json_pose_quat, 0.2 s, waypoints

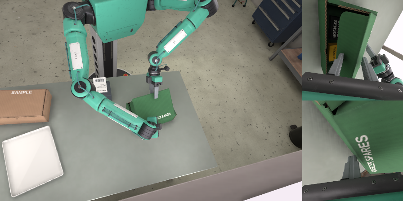R 726 -76 62, -19 61 -77, -82 33 47, 0. L 584 -29 159, 55 -22 -81, 81 -11 58, 44. Base. Camera 976 -491 1058, -35 40 -85, 54 82 17
{"right": {"position": [0.726, -0.076, 0.062], "rotation": [0.077, -0.472, 0.813, 0.331], "gripper": 0.000}, "left": {"position": [0.584, -0.029, 0.159], "rotation": [0.272, 0.731, 0.608, 0.149], "gripper": 0.044}, "base": [0.000, 0.000, 0.000]}

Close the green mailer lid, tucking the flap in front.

{"right": {"position": [0.725, -0.076, 0.062], "rotation": [0.076, -0.472, 0.813, 0.332]}, "left": {"position": [0.585, -0.030, 0.159], "rotation": [0.275, 0.730, 0.607, 0.151]}}
